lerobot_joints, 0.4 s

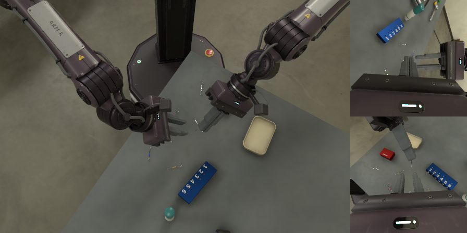R joints 94 43 -106 81 -43 38 -128, 580 -94 116, 1 71 -71, 100 -1 1, 20. L joints 93 35 -104 96 -29 0 151, 590 -36 129, 37 -65 -67, -15 -75 65, 1. Torso joints 726. Camera 884 -172 933, -38 7 -92, 15 99 2
{"right_j1.pos": 94.4, "right_j2.pos": 42.9, "right_j3.pos": -106.2, "right_j4.pos": 81.1, "right_j5.pos": -43.1, "right_j6.pos": 37.5, "right_j7.pos": -128.3, "right_grip.pos": 18, "left_j1.pos": 92.5, "left_j2.pos": 34.8, "left_j3.pos": -104.1, "left_j4.pos": 95.9, "left_j5.pos": -28.8, "left_j6.pos": -0.2, "left_j7.pos": 150.7, "left_grip.pos": 1, "t1.pos": 725.7}

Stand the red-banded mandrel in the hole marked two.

{"right_j1.pos": 96.7, "right_j2.pos": 46.3, "right_j3.pos": -106.8, "right_j4.pos": 82.7, "right_j5.pos": -45.2, "right_j6.pos": 39.4, "right_j7.pos": -129.8, "right_grip.pos": 18, "left_j1.pos": 98.8, "left_j2.pos": 24.1, "left_j3.pos": -111.6, "left_j4.pos": 80.1, "left_j5.pos": -31.6, "left_j6.pos": 16.0, "left_j7.pos": 129.7, "left_grip.pos": 0, "t1.pos": 725.4}
